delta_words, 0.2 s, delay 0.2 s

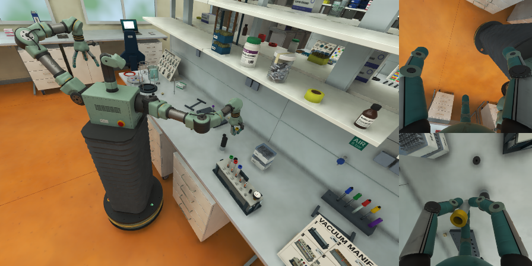R 346 800 987, 24 97 1, -96 24 17, 13, tips 0 -14 145, 13 7 146, -13 8 146. L -754 536 1302, 0 100 0, 100 0 -8, 142, tips 0 82 147, 71 -41 147, -71 -41 147. Base. Camera 1903, 7 64 76, 99 -11 0

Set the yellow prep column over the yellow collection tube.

R right 5 up 22 near 132 tipnear 1 cw 14 close 13t500506497i488494494m512496494 L right 0 B500500500
